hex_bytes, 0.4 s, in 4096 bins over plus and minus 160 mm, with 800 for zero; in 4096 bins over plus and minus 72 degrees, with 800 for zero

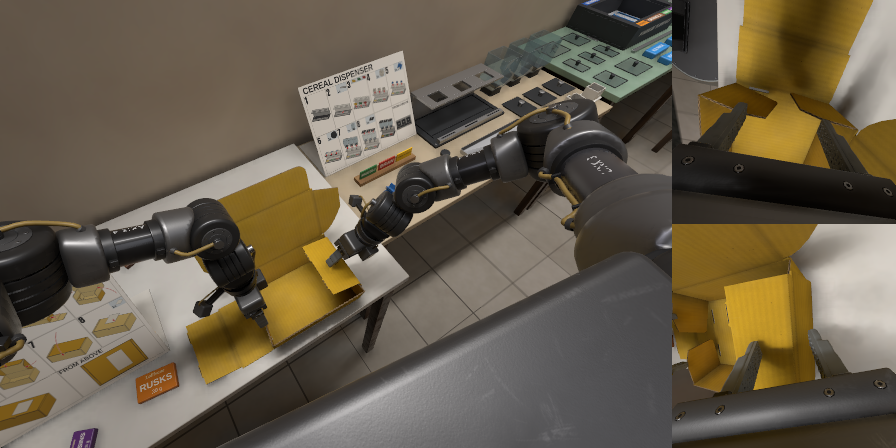R 11 704 402, -47 88 2, 71 37 60, 57. L -189 708 277, 1 100 0, -53 1 85, 86. Base. Camera 802, 0 81 58, 100 0 0

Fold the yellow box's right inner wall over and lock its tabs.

8008008008008008007B77F67FF8217FB8077FB830800800800
